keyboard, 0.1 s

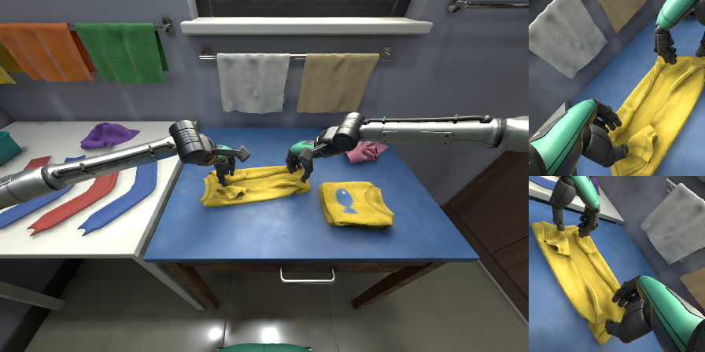R 104 412 414, 0 100 -1, -58 1 81, 31, tips 15 24 124, 21 70 125, 4 70 126, -12 70 122, -27 72 109. L -111 408 395, -1 100 -1, -20 -1 -98, 32, tips 15 -23 124, 21 -70 126, 4 -70 125, -13 -70 122, -28 -72 109. Base. Head 0 33. Camera 1217, 0 71 70, 100 0 0

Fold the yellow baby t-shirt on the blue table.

R> d2 r5 x1 L> a2 r4 e1
